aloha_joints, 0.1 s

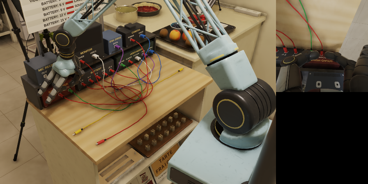R joints 16 43 27 96 -30 38 -59, 813 46 116, 18 1 -98, 8 100 3, 15, tips 0 -20 157, 30 125 157, 0 18 160, -30 125 157. Torso joints 492. Camera -56 687 832, 48 -65 -59, -81 -59 0
[0.275, 0.747, 0.475, 1.677, -0.528, 0.657, -1.023, 0.10, 0.000, -0.020, 0.157, 0.030, 0.125, 0.157, 0.000, 0.018, 0.160, -0.030, 0.125, 0.157, 0.492]

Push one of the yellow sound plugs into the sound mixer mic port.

[0.344, 0.655, 0.509, 1.739, -0.474, 0.693, -1.047, 0.10, 0.000, -0.020, 0.157, 0.030, 0.124, 0.157, 0.000, 0.019, 0.160, -0.030, 0.125, 0.157, 0.492]
